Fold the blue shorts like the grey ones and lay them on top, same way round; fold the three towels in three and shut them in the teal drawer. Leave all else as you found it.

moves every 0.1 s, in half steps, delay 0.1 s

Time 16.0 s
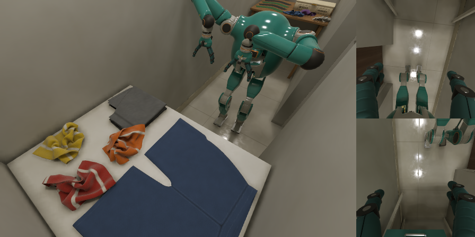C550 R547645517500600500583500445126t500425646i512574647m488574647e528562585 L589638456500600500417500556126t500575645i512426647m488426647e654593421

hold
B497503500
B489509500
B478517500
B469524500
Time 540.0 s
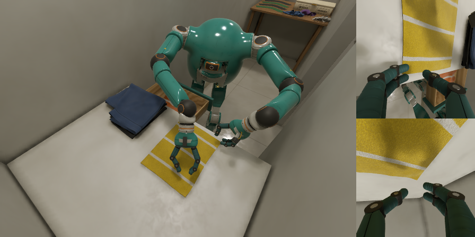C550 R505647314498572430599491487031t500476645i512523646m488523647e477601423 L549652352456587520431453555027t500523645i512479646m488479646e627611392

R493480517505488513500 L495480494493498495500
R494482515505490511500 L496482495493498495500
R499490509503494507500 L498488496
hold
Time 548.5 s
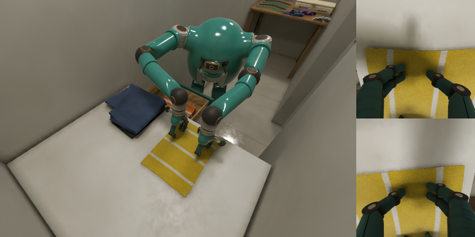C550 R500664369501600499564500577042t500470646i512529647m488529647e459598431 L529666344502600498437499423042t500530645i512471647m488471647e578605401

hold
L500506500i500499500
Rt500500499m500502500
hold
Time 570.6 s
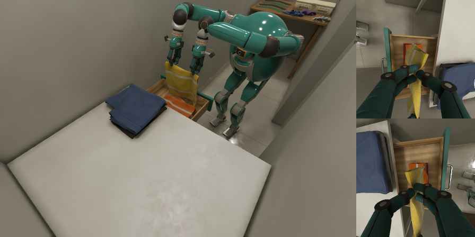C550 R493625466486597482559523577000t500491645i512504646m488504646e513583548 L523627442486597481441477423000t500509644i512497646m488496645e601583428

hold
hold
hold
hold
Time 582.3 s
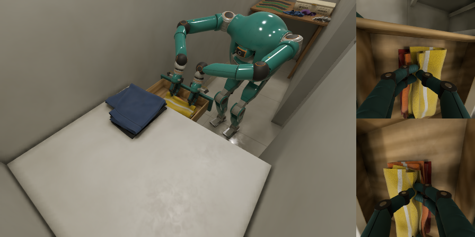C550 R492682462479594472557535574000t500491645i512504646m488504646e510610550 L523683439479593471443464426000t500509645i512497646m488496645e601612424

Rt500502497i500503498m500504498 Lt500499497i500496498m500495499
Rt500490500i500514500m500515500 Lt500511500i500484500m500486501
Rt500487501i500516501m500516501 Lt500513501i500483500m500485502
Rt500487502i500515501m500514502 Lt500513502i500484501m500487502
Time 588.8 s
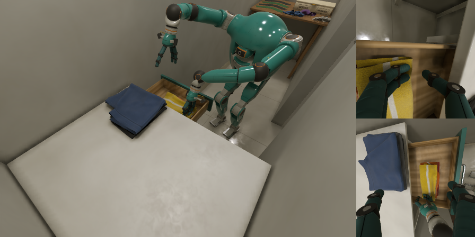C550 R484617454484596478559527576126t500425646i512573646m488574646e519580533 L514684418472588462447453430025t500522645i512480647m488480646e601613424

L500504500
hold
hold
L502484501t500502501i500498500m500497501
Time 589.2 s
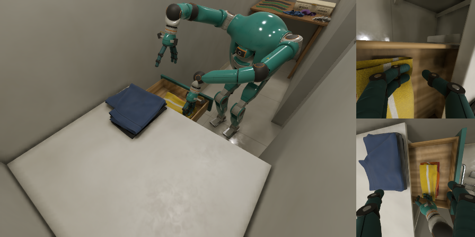C550 R484617454484596478559527576126t500425646i512573646m488574646e519580533 L514685418471588463446453430024t500522645i512480647m488481646e601614424

L502468504m500496501
L503462507503498499500t500501500
L503464509m500499500
L505464511
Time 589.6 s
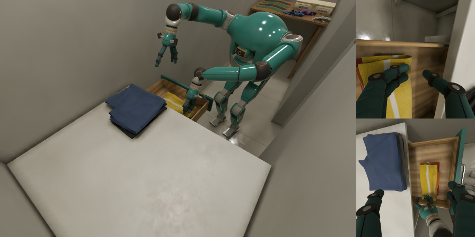C550 R484617454484596478559527576126t500425646i512573646m488574646e519580533 L514678419472589463446454429028t500523646i512479647m488477647e602610423

L507464515501500498500
L509464518
L511464527502500501500
L515466532
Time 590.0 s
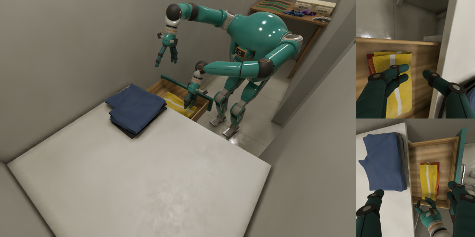C550 R484617454484596478559527576126t500425646i512573646m488574646e519580533 L516669424472589464446454429028t500523645i512478647m488478647e603605421

L517468536
L516472540
L516478540500502500500
L517484538501502503500
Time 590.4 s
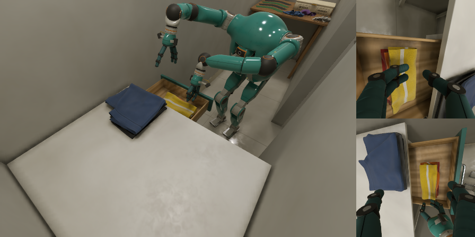C550 R484617454484596478559527576126t500425646i512573646m488574646e519580533 L520663432471589464446454429028t500523645i512478647m488478647e604601420

L519486540499502504500
L520488545499502504500
L521490548499500504500
L522490549499502504500e498490503
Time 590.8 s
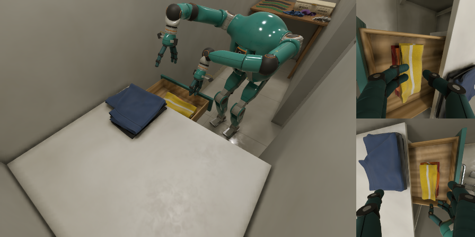C550 R484617454484596478559527576126t500425646i512573646m488574646e519580533 L524660442467587464447452430028t500523645i512478647m488478647e605600420

L523492552499502504500e497488505
L521494551499502504500
L521496551499502504500
L521496551499502504500
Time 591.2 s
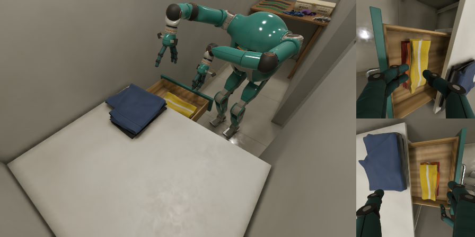C550 R484617454484596478559527576126t500425646i512573646m488574646e519580533 L529659453463586464448449431028t500523645i512478647m488478647e603598421

L521500551499502504500
L520504552497502505500
L522506554494502508500
L522510556494502508500
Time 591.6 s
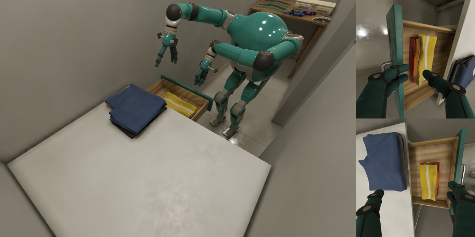C550 R484617454484596478559527576126t500425646i512573646m488574646e519580533 L534659465458583463450445433028t500523645i512478647m488478647e600599425

L520514555494502508500
L517516553494502508500e475506534
L516518547494502508500
L512520542494502508500
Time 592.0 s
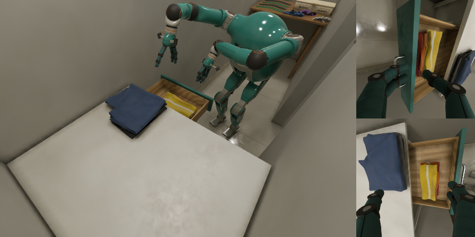C550 R484617454484596478559527576126t500425646i512573646m488574646e519580533 L537662476452578460453439437028t500523645i512478647m488478647e594601432

L508524537495502507500
L504526529495502507500
L500530524495502507500
L499538523495502507500
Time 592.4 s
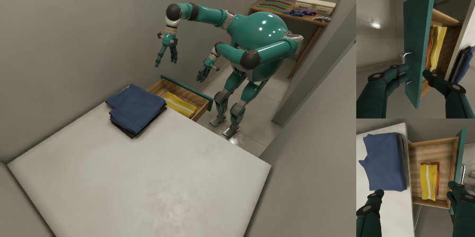C550 R484617454484596478559527576126t500425646i512573646m488574646e519580533 L538668483448574458455434440028t500523645i512478647m488478647e591606438

L497544522495502507500
L496548517497502505500
L494546513495502504500
L493540507497502505500
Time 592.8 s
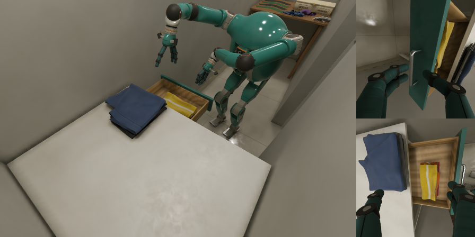C550 R484617454484596478559527576126t500425646i512573646m488574646e519580533 L537678487444570456457430443028t500523645i512478647m488478647e588613444

L489534502
L486532493e499510504
L485526487
L490514490
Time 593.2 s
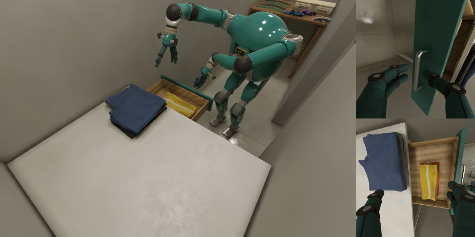C550 R484617454484596478559527576126t500425646i512573646m488574646e519580533 L534685486443569456458429443028t500523645i512478647m488478647e588616445

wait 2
L500500500
hold
L498502496
L495506494
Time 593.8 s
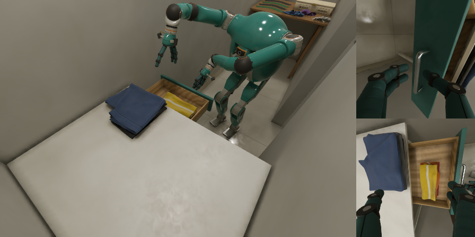C550 R484617454484596478559527576126t500425646i512573646m488574646e519580533 L534685486443569456458429443028t500523645i512478647m488478647e588616445

L493506493
L495506494498500499500
L495506494
L493508495500502500500
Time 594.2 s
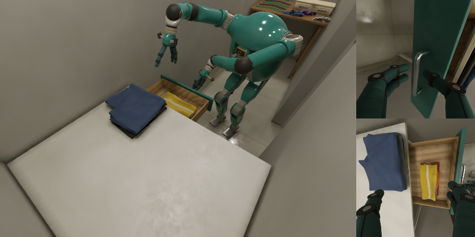C550 R484617454484596478559527576126t500425646i512573646m488574646e519580533 L532687484443569456457429444028t500523645i512478647m488478647e589617445

L492508494
L493508493
L493506493
L493506495
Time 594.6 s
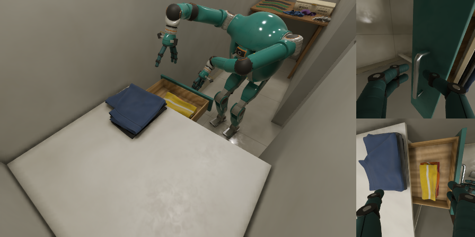C550 R484617454484596478559527576126t500425646i512573646m488574646e519580533 L531689483443569456457429444028t500523645i512478647m488478647e589618444

L493508495
L493508495
L493506495
L493508495
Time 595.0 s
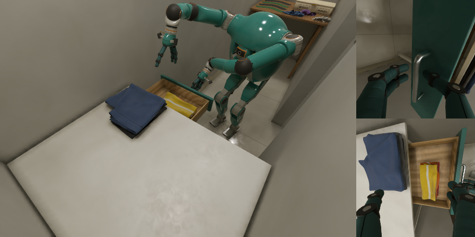C550 R484617454484596478559527576126t500425646i512573646m488574646e519580533 L529690482443569456457429444028t500523645i512478647m488478647e589618444

L495508497
hold
hold
Lt500498500i500502500m500503500
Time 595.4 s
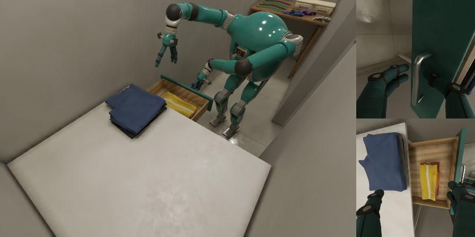C550 R484617454484596478559527576126t500425646i512573646m488574646e519580533 L529691481443569456457429444027t500523645i512479647m488478647e589619444

Lt500495500i500506500m500506500
hold
Lt500495500i500506500m500506500
Lt500495500i500506500m500506500
Lt500495500i500506500m500506500
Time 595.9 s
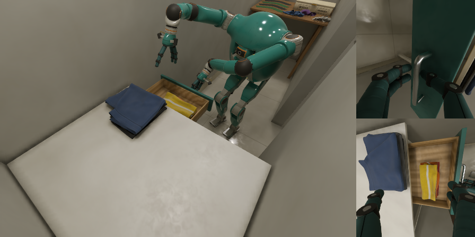C550 R484617454484596478559527576126t500425646i512573646m488574646e519580533 L529691481443569457457429444014t500516645i512486647m488485647e589619444

Lt500495500i500506499m500506499
Lt500495500i500506499m500506499
Lt500501500i500506500m500506500
L500500500m500501500
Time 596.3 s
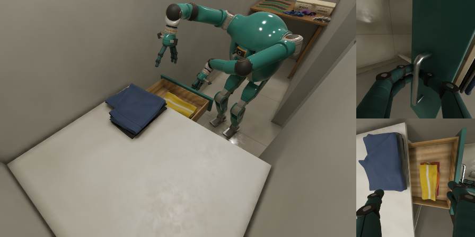C550 R484617454484596478559527576126t500425646i512573646m488574646e519580533 L529691481443569456457429444005t500513646i512492647m488490647e589619444

Lt500496499i500500499m500502499
Lt500490497i500503498m500506497
Lt500485494i500507496m500510495
Lt500485493i500510495m500512494
Lt500485493i500510495m500513494
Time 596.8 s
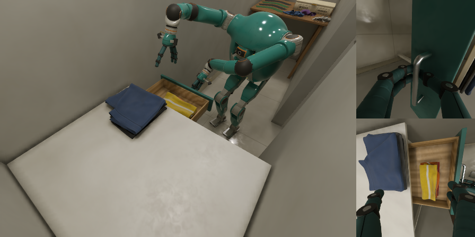C550 R484617454484596478559527576126t500425646i512573646m488574646e519580533 L528691481443569456457429444001t500511645i512494646m488491647e589619444

Lt500488494
Lt500492497m500512495
Li500507497
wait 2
Lt500492496m500512494
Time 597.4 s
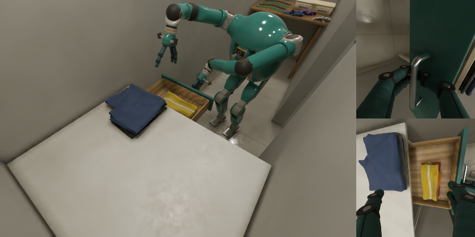C550 R484617454484596478559527576126t500425646i512573646m488574646e519580533 L528692481443569456457429444000t500505643i512497644m488494646e589619444

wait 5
L496496495
L491496489
L489496485499500502500t500491495m500511495
L488496482t500492496i500508497m500510496
L486498481
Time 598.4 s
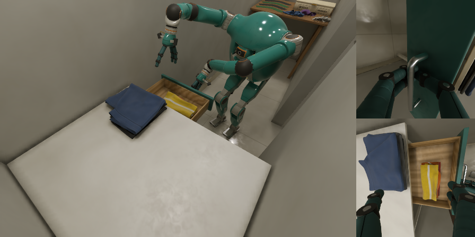C550 R484617454484596478559527576126t500425646i512573646m488574646e519580533 L526692479442569456457429445000t500503642i512497644m488495645e590619443

L488496482i500508497
hold
L498498496
hold
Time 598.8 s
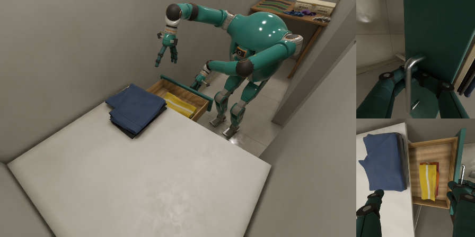C550 R484617454484596478559527576126t500425646i512573646m488574646e519580533 L525692476442569456457429445000t500502642i512496645m488495645e590619442

L500500500t500496498i500506498m500507497
Lt500502501i500501500m500502500
Lt500503501i500500501m500501500
Lt500503501
hold
Lt500500501i500502499m500503499
L496500495t500495498i500506497m500507497
L492498487t500490495i500510495m500511495
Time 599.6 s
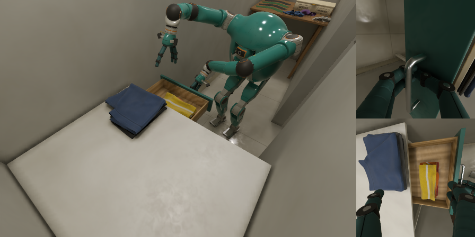C550 R484617454484596478559527576126t500425646i512573646m488574646e519580533 L525692476442569456457429445000t500505644i512495646m488494646e590619442

L488498482499500502500
L486498481t500491496
L486498481t500492496
L485498480
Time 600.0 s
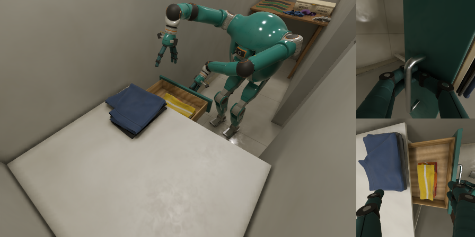C550 R484617454484596478559527576126t500425646i512573646m488574646e519580533 L522692473441568456458428445000t500502643i512496645m488495646e591619441

L484498477499498502500i500510496m500511496
L484498477
L483498476
L483498476500500500500t500495498i500507497m500508497
